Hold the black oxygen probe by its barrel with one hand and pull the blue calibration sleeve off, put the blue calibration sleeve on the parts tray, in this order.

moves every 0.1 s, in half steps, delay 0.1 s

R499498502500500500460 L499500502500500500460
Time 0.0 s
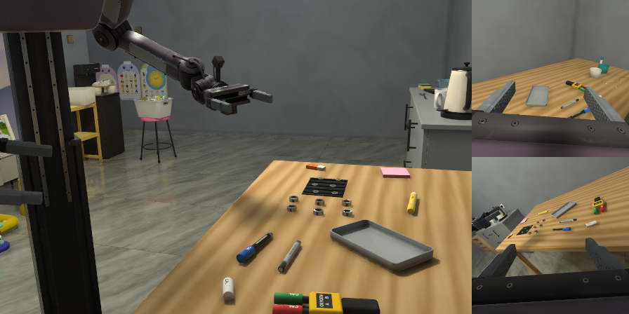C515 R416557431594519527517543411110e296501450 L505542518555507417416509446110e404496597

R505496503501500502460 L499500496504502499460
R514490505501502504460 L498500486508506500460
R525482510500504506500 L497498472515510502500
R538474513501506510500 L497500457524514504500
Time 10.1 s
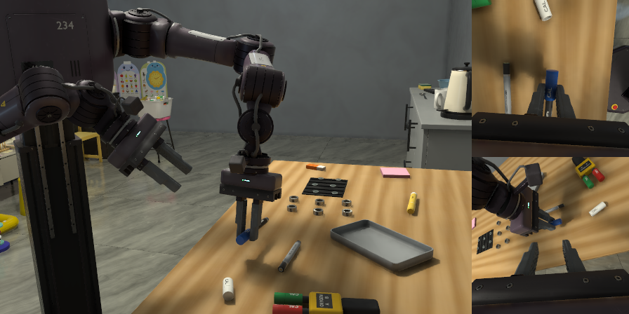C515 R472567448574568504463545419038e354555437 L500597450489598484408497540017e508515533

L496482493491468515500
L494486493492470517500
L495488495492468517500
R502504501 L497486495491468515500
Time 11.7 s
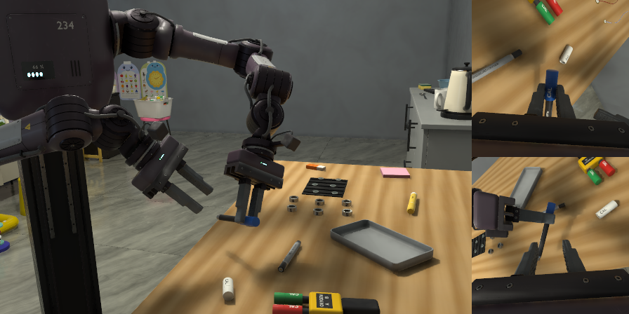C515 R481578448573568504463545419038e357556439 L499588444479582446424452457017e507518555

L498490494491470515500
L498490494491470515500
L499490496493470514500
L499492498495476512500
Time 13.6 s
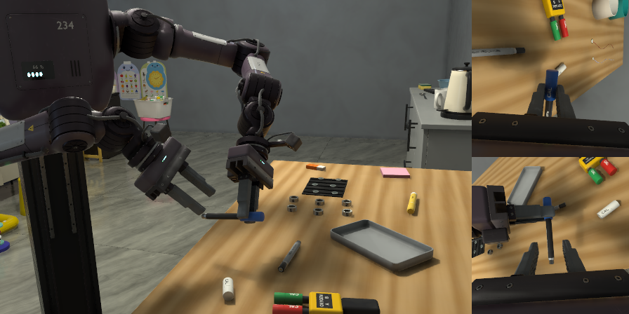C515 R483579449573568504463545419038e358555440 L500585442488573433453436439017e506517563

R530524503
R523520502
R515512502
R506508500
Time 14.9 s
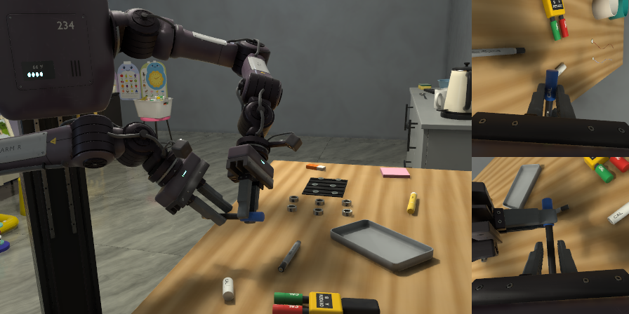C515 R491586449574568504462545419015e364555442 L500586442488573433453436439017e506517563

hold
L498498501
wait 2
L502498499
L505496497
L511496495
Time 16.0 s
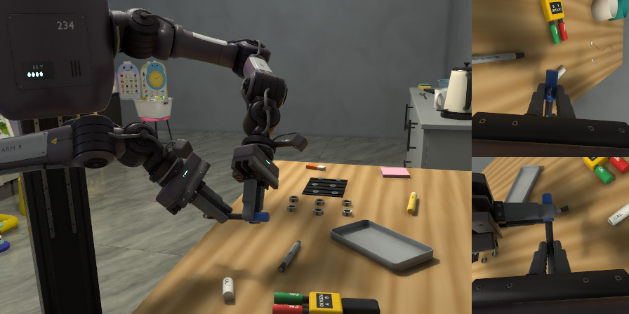C515 R491586449574568503462545419011e364555442 L503585441487573433453436439017e506518561

L530492482
L521492486
L514492490
L505496497
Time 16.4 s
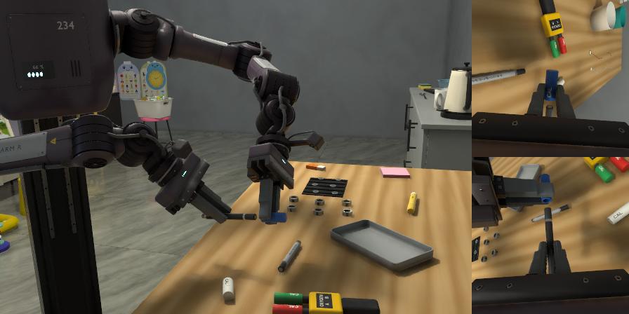C515 R491586449574568504462545419011e364555442 L510584437488573433453436439017e506519557

hold
hold
R499500504496496501500 L511500510506500498500
R502502506493494506500 L530504519513500495500
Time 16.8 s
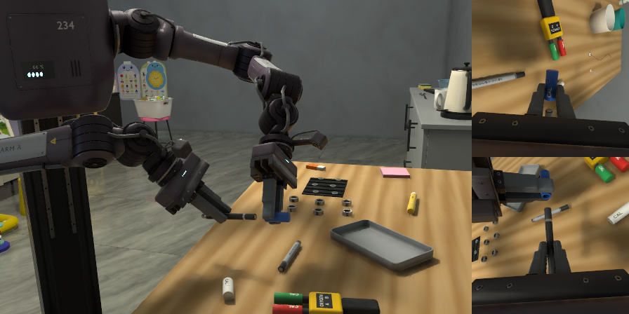C515 R491586449574568504462545419011e363555442 L511584436488573433453436439017e506519556

R506506509488492509500 L551508530521502492500
R509510510483488513500 L570512539529502490500
R511510510481488515500 L580512543532502488500
R509508510482488517500 L581512547534504487500e507482447
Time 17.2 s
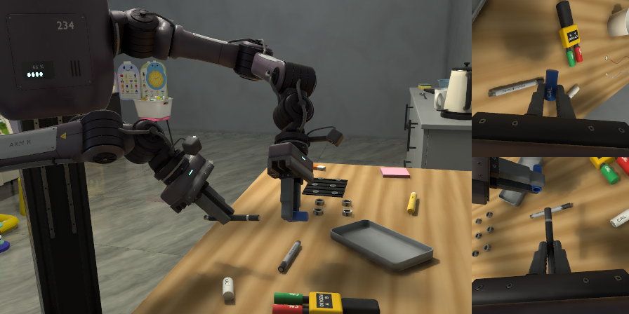C515 R493588451569573502465535413011e369552441 L523586442491583444450448431017e507518552

R507508513482486517500e546478511 L579510548534504487500e505480439
R507510513481486515500 L581510547534502487500
R509512512481488515500 L581512547536502487500
R509512512481488515500 L581512547534502487500
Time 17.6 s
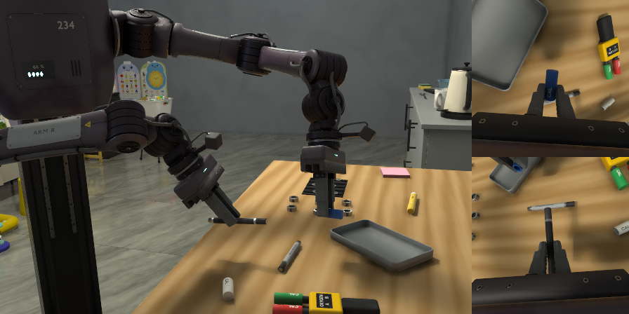C515 R495591453559581498471519406011e378547442 L541589452498594467444471422017e509514541

R509514510481486515500 L581516547533502485500
R508518508483488515500 L572520545531502486500
R504522507490494509500 L543522528520502491500
R499522502 L516524512e485502450
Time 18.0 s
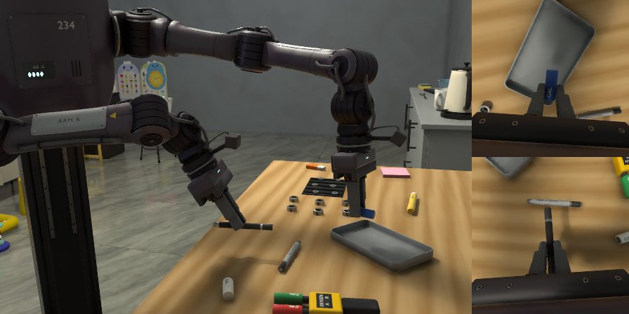C515 R498594455550586491479502402011e387541445 L559593462506599490441496419017e506511524

R496514501 L501516504e491500473
hold
hold
R496498501
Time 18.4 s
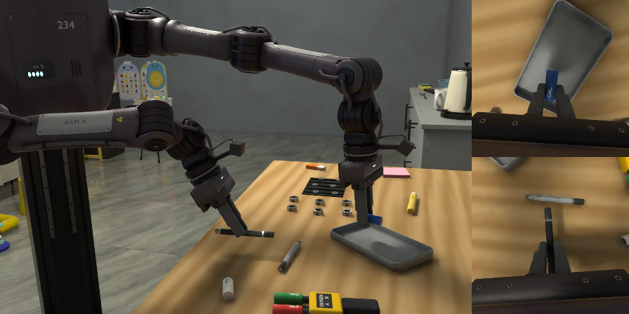C515 R498598456549587490480500402011e387541446 L561597463508599494441500419017e505510519

L495500503
R496504501 L495506503
R498512501 L494514502
R498524501 L494524502
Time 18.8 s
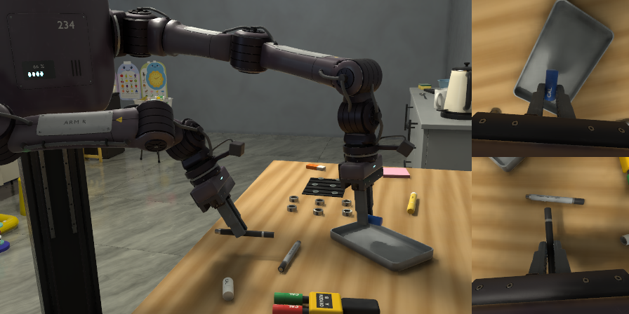C515 R498598456549587490480501402011e387541446 L561597464508599494441500419017e505511519

R496530501500498500500 L494532502
R496526501 L494530502
R496520499 L495524503
R498512501 L493514504
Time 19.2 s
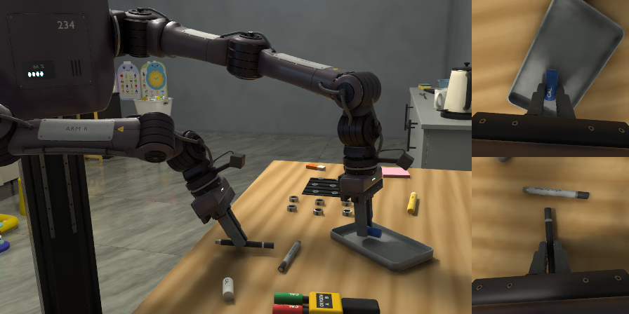C515 R498604456549587491481500402011e387542447 L562604463508599494441500419017e502514515

R498506501 L493504504
L492500502
hold
L493498504
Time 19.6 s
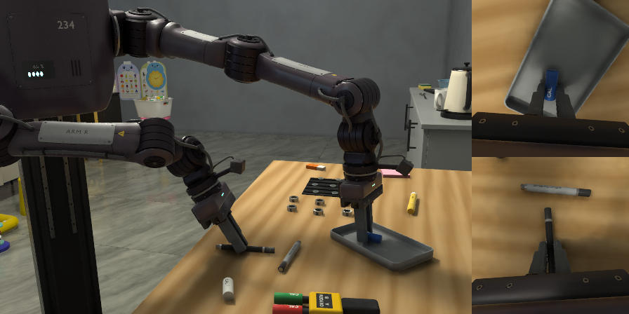C515 R498606456549587491481500402011e387542447 L562607463508599494441500419017e501515514

hold
R496500501498500501527 L493498504502500499523
hold
hold
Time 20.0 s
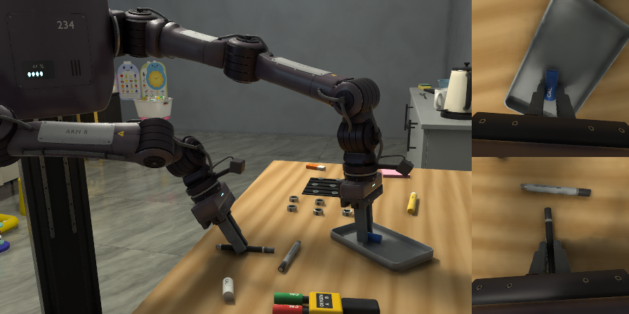C515 R498606456549587490481500402011e387542447 L562607463508599494441500419017e501515513

hold
R499500504502500499500
hold
R499498504
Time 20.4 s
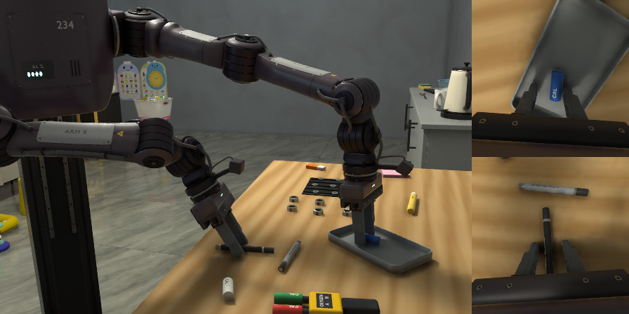C515 R498607455549587490480500402037e387542447 L561607463508599494441501419040e501515512

R497490505 L493490506
R497480503 L493478506
R494462502 L495458503
R488444503 L492438502498500501500
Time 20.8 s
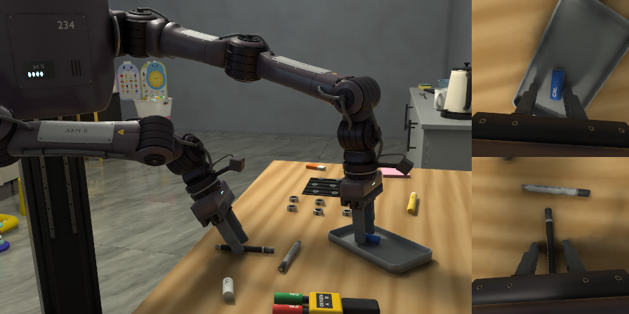C515 R498605456549587490481500402038e387542447 L562605464508599495441501419040e502514515

R485424504 L491420504
R481414505e503494497 L491408506
R479410506 L491406504
R478414504 L491410504
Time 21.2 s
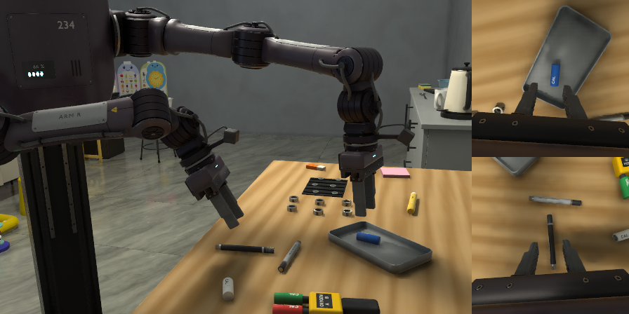C515 R495590457549586490480500402038e386541445 L561589464508599494441500419040e506507522

R485432504 L493430504
R488456503 L492452502e500468492
R494476502 L494476502
R496490501
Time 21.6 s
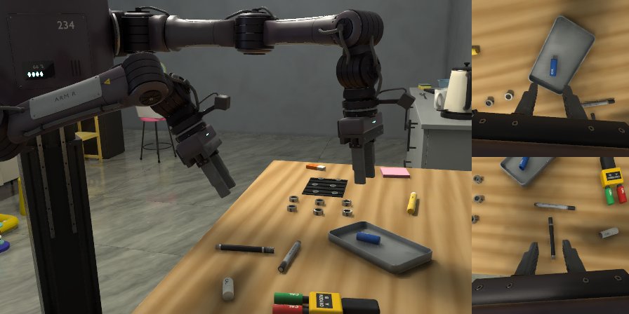C515 R492575457549587490480500402038e388539445 L560574464508599494441500419040e507499524

hold
hold
hold
hold
L493496504
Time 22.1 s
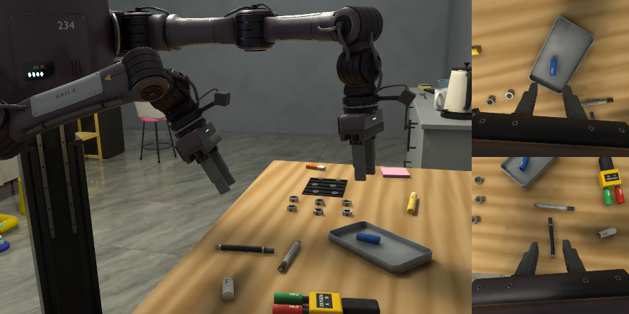C515 R492574457549587490480500402038e389539445 L561573464508599494441500419040e507498524

hold
hold
hold
hold
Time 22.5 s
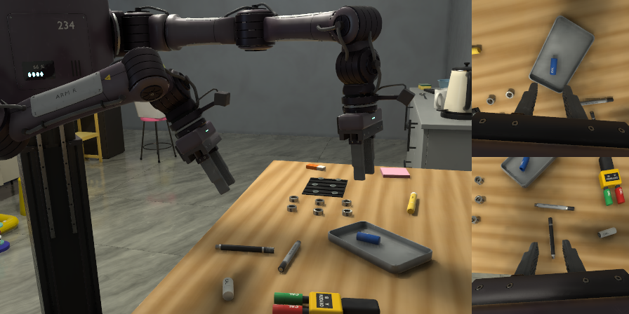C515 R492574457549587490480500402038e389539445 L560573464508599494441500419040e508498525

L494498502
hold
hold
hold
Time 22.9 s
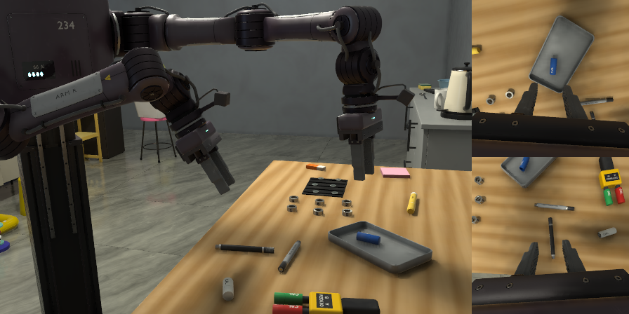C515 R492574457549587490480500402038e389539445 L560573464508599494441500419040e508498525

hold
hold
hold
hold
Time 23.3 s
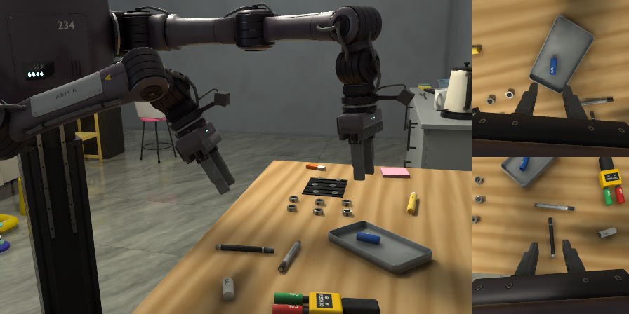C515 R492574457549587490480500402038e389539445 L560573464508599494441500419040e508498525

done
